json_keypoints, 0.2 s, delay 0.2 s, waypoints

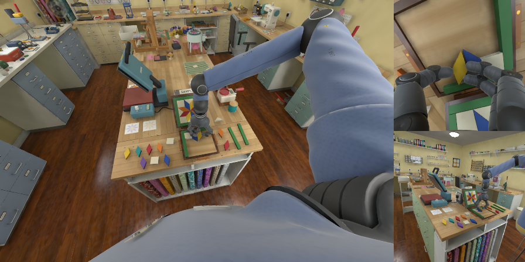R 610 -144 26, 0 1 -100, 39 92 1, 22, tips 0 -24 158, 15 22 160, -15 21 160. Base. Head -12 52. Camera 130 -22 716, 59 -13 -80, -22 -98 0
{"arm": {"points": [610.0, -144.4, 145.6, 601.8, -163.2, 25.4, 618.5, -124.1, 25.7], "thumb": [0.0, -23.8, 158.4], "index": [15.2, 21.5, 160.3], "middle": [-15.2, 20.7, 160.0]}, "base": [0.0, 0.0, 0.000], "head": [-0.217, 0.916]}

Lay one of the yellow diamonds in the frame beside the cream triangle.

{"arm": {"points": [611.1, -142.8, 144.3, 605.2, -155.6, 24.3, 615.8, -130.1, 24.2], "thumb": [0.0, -21.3, 157.2], "index": [15.2, 19.0, 159.4], "middle": [-15.2, 18.1, 159.0]}, "base": [-0.1, -0.1, 0.000]}
